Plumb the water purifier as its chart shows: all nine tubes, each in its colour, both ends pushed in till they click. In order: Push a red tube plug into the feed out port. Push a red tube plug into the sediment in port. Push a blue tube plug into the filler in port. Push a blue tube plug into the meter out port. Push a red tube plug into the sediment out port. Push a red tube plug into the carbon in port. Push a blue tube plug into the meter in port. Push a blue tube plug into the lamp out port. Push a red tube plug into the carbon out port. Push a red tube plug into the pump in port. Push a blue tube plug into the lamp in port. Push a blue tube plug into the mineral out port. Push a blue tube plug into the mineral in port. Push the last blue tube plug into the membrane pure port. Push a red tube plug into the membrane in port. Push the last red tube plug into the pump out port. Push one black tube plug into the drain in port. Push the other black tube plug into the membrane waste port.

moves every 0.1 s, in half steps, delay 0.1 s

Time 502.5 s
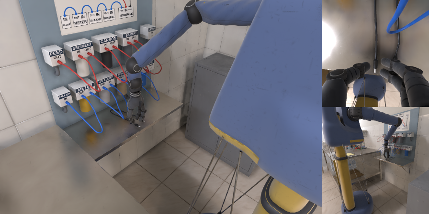C535 R472711510500600500564500577025t500476676i515523678m485523678e549559550

hold
hold
R499506497t500502500i500499500m500499500
R499516497t500505499i500496499m500497499
R501526498500498500500t500501500i500499500m500499500
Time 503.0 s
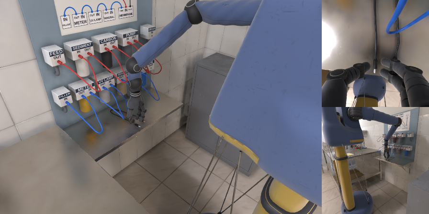C535 R472711510500600500564500577024t500476676i515523678m485522678e549559550

R501530498t500503499i500497499m500497499
R499524497t500504501i500496501m500497501
R499514497
Rt500504501i500496501m500497501
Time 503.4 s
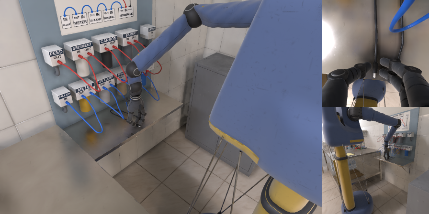C535 R472717510501600500563500578017t500480676i515520678m485520677e548563549

Rt500505500i500495500m500495500
Rt500506500i500494500m500495500
Rt500501500i500494500m500499500
Ri500494499
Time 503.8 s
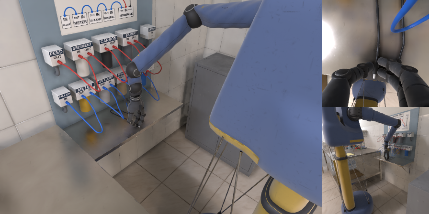C535 R472717510500600500563500578009t500484677i515514679m485516679e548564549

Ri500493499
R508502491t500502499i500498499m500498499
R520500482t500505498i500497498m500496498
R538500465500502500500t500508497i500495497m500494498
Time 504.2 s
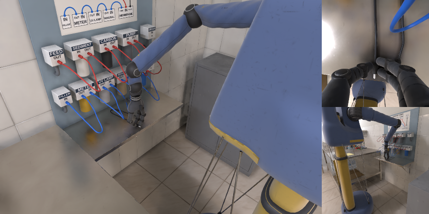C535 R473717510500600500563500578008t500483677i515511679m485517679e549564549

R551500453t500510496i500493497m500493497
R559498445t500509497m500493498
R557500447
R544500460
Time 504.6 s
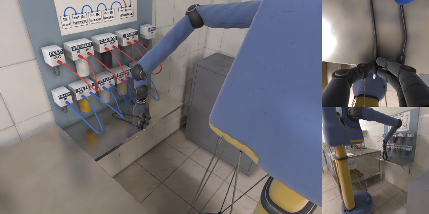C535 R482718501500600500564500577006t500485676i515512678m485516678e552565552

R528500473t500506498i500495498m500495498
R513506487498502496500
R506514494494502494500
R501514498493500493500t500502499i500499499m500498499
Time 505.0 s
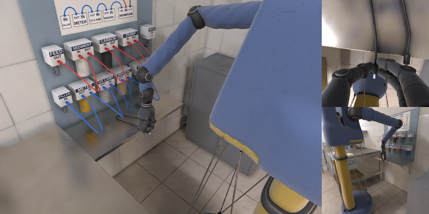C535 R489719496500600500564500577007t500485677i515512678m485516678e554566552

R501510498494500494500t500495500i500507500m500504500
Rt500488500i500513500m500510500
Rm500510501
Rt500493500i500508500
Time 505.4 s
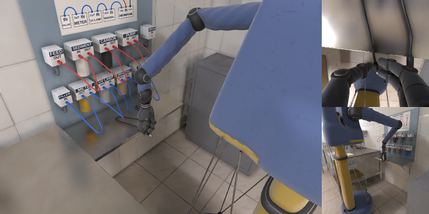C535 R489721496504600496564500577014t500481677i515517678m485519678e554568552

hold
R499498497m500501500
R499498497500496500500
R502500497501488498500
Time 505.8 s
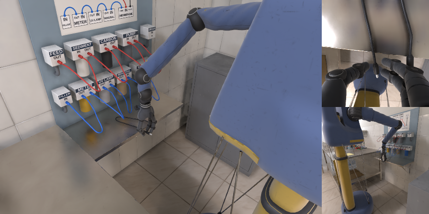C535 R489721496504600496564500577028t500474677i515525678m485524678e554568552

R502500497499480497500i500499500
R502500497499474497500m500499500
R504500498499476497500e492500494
R504500498499486497500
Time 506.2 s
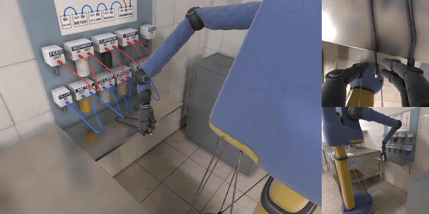C535 R490722495506600496552500586028t500474677i515524678m485524678e551567550

hold
hold
Rt500505500i500495500m500495500
hold
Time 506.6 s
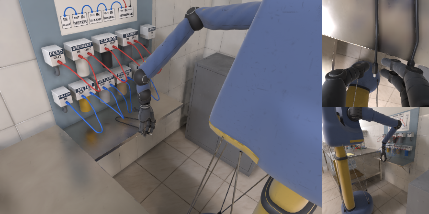C535 R490722496508600496549500587027t500474677i515524678m485524678e551567550

Rt500505500i500495500m500495500
Rt500505500i500495500m500495500
Rt500505500i500495500m500495500
Rt500505500i500495500m500495500
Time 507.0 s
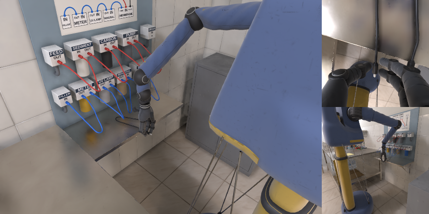C535 R490722495508600496549500587014t500481677i515517678m485517678e551567550

Rt500499500i500495500m500499500
Rt500499500i500495500
Rt500504498i500499499m500496498
Rt500510497i500498499m500493498
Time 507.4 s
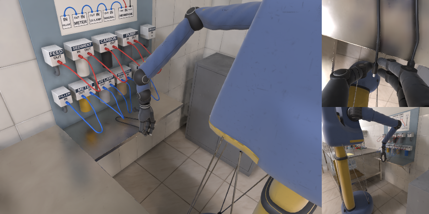C535 R490722495508600496549500587011t500481677i515513678m485516679e551567550

Rt500513495i500495497m500491497
Ri500493497m500491497
hold
hold
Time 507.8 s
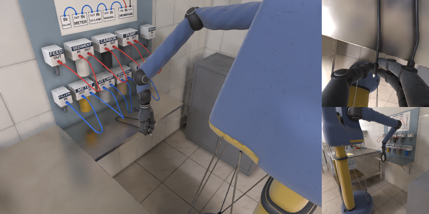C535 R490722495508600496549500587008t500484676i515514678m485515678e551567550

hold
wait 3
R510490492500506500500t500512496i500491497m500489496
R523480487500514500500t500514494i500489496m500487495
R546464478503526499500t500515494
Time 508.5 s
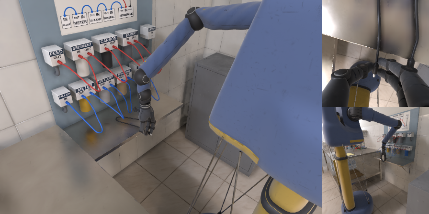C535 R492721495507600496551500586008t500484676i515514678m485515678e551567550

R568450471503538499500
R580436474501550498500
R587428489501560498500
R585424517499564497500
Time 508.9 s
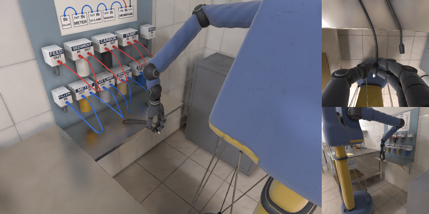C535 R508708490506600495578499562007t500485676i515514678m485515678e566564560

R579424541498566496500
R572422565497568498500
R570422579497570498500
R568420585497570498500e642448547
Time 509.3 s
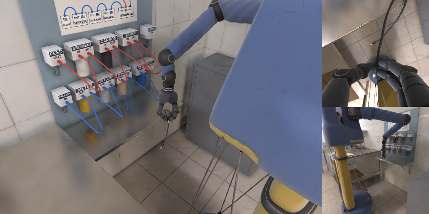C535 R522694500503600492597499524007t500485676i515514678m485515678e585558570

R568422582498568496500
R565420582498568496500
R569420583497570498500
R569420583497568498500e649456511
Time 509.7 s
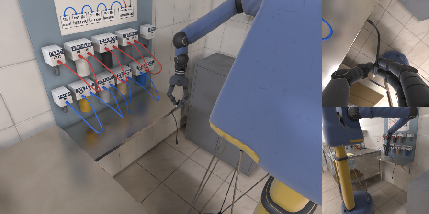C535 R538676520499599489595498469007t500485676i515514678m485515678e623546580

R569420583497570498500e643452502
R568420582497570498500
R563420581497568498500
R552418581497566498500
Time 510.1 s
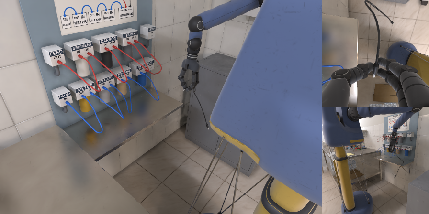C535 R550661536494599488572496431007t500485676i515514678m485515678e646539580

R534418578495564497500
R505412578493562500500e566466484
R478410575489560502500e539470488
R458408573488558504500e519472493
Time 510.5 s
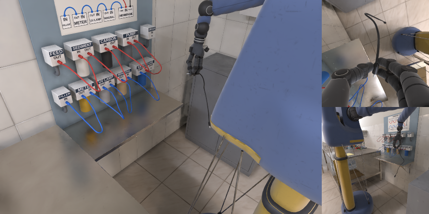C535 R555644553488598487533492406007t500485676i515514678m485515678e667532576

R445408571488558504500e506480499
R439402572489558505500e493474500
R440408571488556507500e488476499
R437412568488554507500
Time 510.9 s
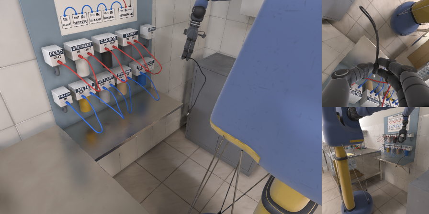C535 R542623571478596485487482402007t500485676i515514678m485515678e668525575

R431420567488550507500
R419440563489544505500
R406456564491540506500
R396476560494532506500e419494513
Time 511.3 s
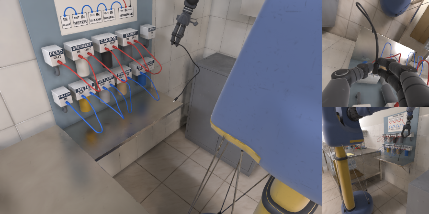C535 R525610585469594486457473414007t500485676i515514678m485515678e657522577

R397488556495526504500
R408494547497520505500
R428500538498516503500
R453500526501510503500
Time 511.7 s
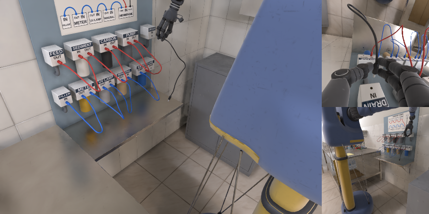C535 R507609596466593486445469422007t500485676i515514678m485515678e644521579

R471498514501506503500
R488498504
hold
hold
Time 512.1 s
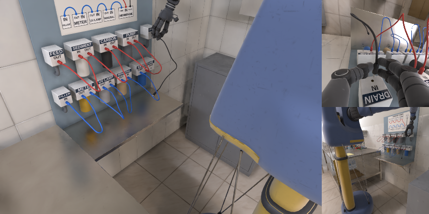C535 R502609599464593487443468425007t500485676i515514678m485515678e637522579

hold
hold
hold
hold
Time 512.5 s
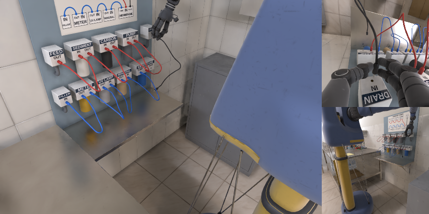C535 R502609599464592488443468424007t500485676i515514678m485515678e637523579

hold
hold
hold
R499496497
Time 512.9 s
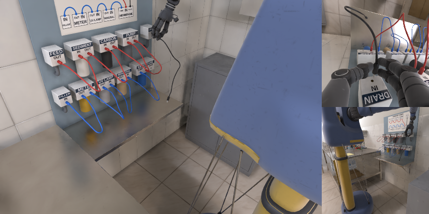C535 R502609599464592488443468424007t500485676i515514678m485515678e637523579

hold
hold
hold
hold
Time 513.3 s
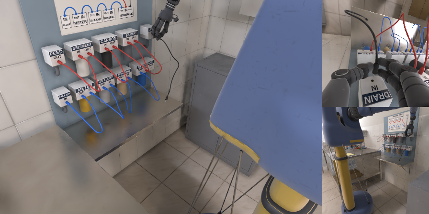C535 R502609599464592488443468424007t500485676i515514678m485515678e637523579

hold
R497496501
R495496504
R493498507498498499500
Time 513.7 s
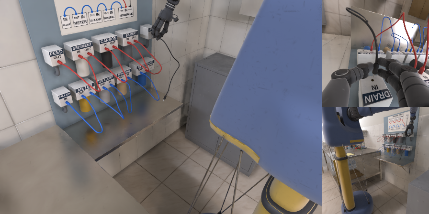C535 R501609600464592488443468424007t500485676i515514678m485515678e637522579

R491498506
R492496504499500497500
R494496501
R494496501
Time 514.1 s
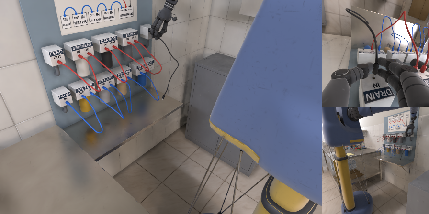C535 R500609601465593487443468424007t500485676i515514678m485515678e633522579

R493496503
R492496504
R492496504
R494496501
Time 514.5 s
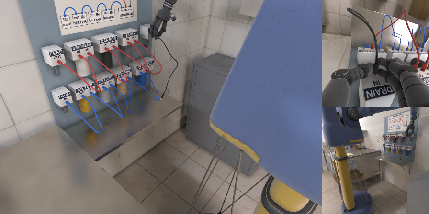C535 R498609603465593486443468424007t500485676i515514678m485515678e632522579

hold
hold
hold
hold
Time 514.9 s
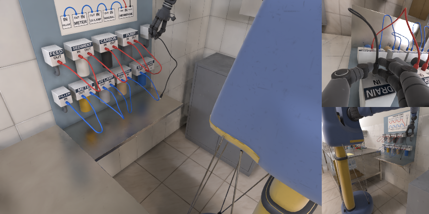C535 R498609603466593487443468424007t500485676i515514678m485515678e631522579

hold
hold
hold
R497496501
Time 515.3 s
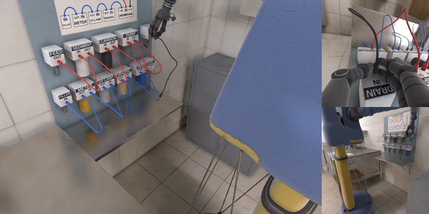C535 R498609603466593487443468424007t500485676i515514678m485515678e631522579

R494496501i500489495
Rt500509496i500493497m500491496
Rt500499499i500502499m500500499
Rt500493500i500507500m500506499
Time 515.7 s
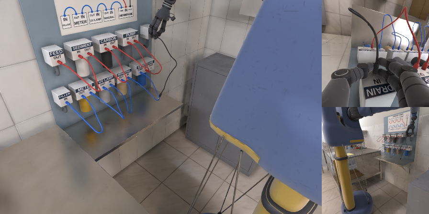C535 R497609604466593487443468424009t500484676i515515678m485516678e630522579

Rt500492501i500508500m500507500
Rt500492501i500507500m500506500
Rt500497500i500503500m500503500
hold
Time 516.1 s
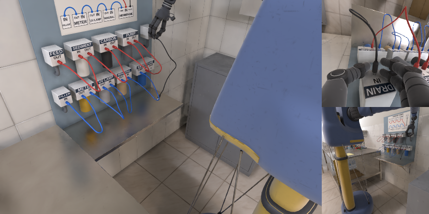C535 R497609604465593487443468424024t500476677i515522678m485522678e630522579

R503498495501502503500t500501500
R512500486507512512500e555514501
R520502477511522519500t500503500i500497500m500497500
R517496478509518516500t500505500i500496500m500496500
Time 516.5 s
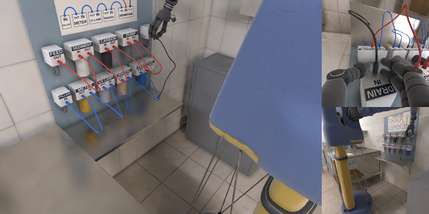C535 R499610603460591491440467427023t500476676i515522678m485522678e635523580

Ri500496500m500496500
Rt500504500i500496500m500496500
Rt500504500i500496500m500496500
Rt500504500i500496500m500496500
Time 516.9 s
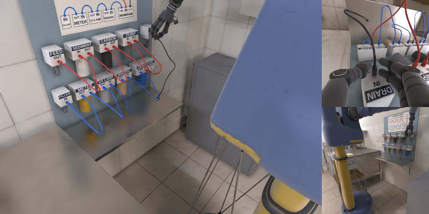C535 R500609601456590496438466429013t500482676i515517678m485518678e643525579

Rt500499500i500496500m500496500
R502496497i500496500m500496500
R501498496502500501500i500496500m500501500
R501498496i500496500m500501500
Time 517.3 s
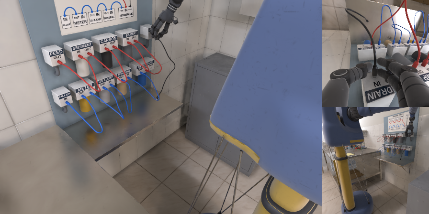C535 R500609601455589496438466429010t500481676i515512678m485515678e644525579

Ri500496500
Ri500495500
Ri500495500
Ri500495500
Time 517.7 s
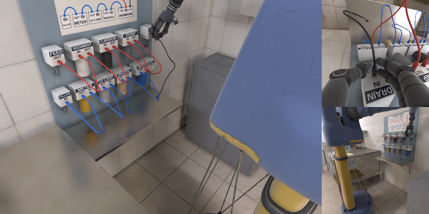C535 R500609601455589497438466429009t500481677i515509679m485516678e644525579

Ri500494500
Rt500505498i500495497m500495498
Rt500512496i500491495m500490497
Rt500516493i500488493m500487495
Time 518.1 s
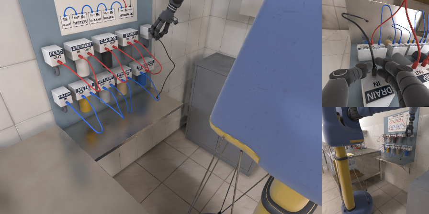C535 R500609601455589497438466429006t500482676i515507679m485514677e644525579

Rt500510496i500492496m500493497
hold
Rt500510496m500493497
Ri500491496m500492497
